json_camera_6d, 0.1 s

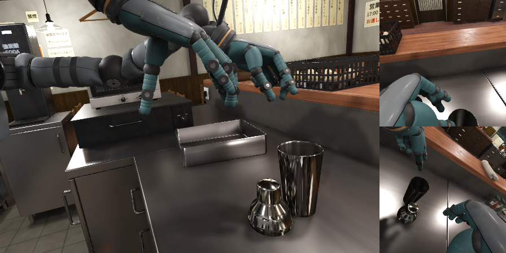R -5 -35 333, 11 96 26, 99 -11 -3, 96, tips 15 -12 123, 21 106 124, 4 106 125, -13 107 122, -28 104 102. L 172 -68 462, 34 91 -25, -89 22 -40, 26, tips 14 -26 127, 26 -73 130, 6 -62 128, -10 -37 80, -20 -37 66. Camera 316, -12 -96 -26
{"right": {"position": [-0.005, -0.035, 0.333], "rotation": [0.004, -0.265, 0.964, 0.994, -0.109, -0.034], "gripper": 0.096, "thumb": [0.015, -0.012, 0.123], "index": [0.021, 0.106, 0.124], "middle": [0.004, 0.106, 0.125], "ring": [-0.013, 0.107, 0.122], "little": [-0.028, 0.104, 0.102]}, "left": {"position": [0.172, -0.068, 0.462], "rotation": [0.304, -0.360, -0.882, -0.892, 0.218, -0.397], "gripper": 0.026, "thumb": [0.014, -0.026, 0.127], "index": [0.026, -0.073, 0.130], "middle": [0.006, -0.062, 0.128], "ring": [-0.010, -0.037, 0.080], "little": [-0.020, -0.037, 0.066]}}

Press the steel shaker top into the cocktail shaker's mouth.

{"right": {"position": [-0.005, -0.035, 0.333], "rotation": [0.005, -0.265, 0.964, 0.993, -0.109, -0.035], "gripper": 0.096, "thumb": [0.015, -0.012, 0.123], "index": [0.021, 0.106, 0.124], "middle": [0.004, 0.106, 0.125], "ring": [-0.013, 0.107, 0.122], "little": [-0.028, 0.104, 0.102]}, "left": {"position": [0.172, -0.069, 0.462], "rotation": [0.304, -0.360, -0.882, -0.892, 0.218, -0.397], "gripper": 0.092, "thumb": [0.015, 0.006, 0.125], "index": [0.024, -0.102, 0.125], "middle": [0.004, -0.101, 0.127], "ring": [-0.013, -0.098, 0.124], "little": [-0.029, -0.091, 0.108]}}
